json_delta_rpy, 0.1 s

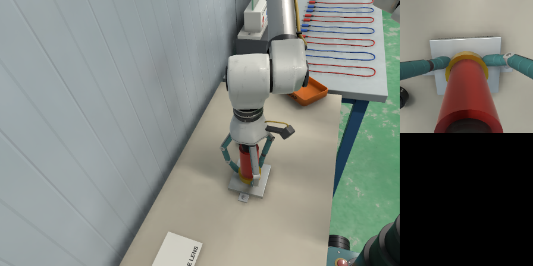R 400 -37 31, 0 0 -100, 59 80 0, 50, tips 0 -30 198, 28 15 199, -27 17 199. Camera 308 371 614, 32 -63 -71, -94 -31 -15

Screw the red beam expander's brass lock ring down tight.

{"arm": {"rotation": {"roll": 0.4, "pitch": -0.2, "yaw": -11.5}, "grip": 0.20}}
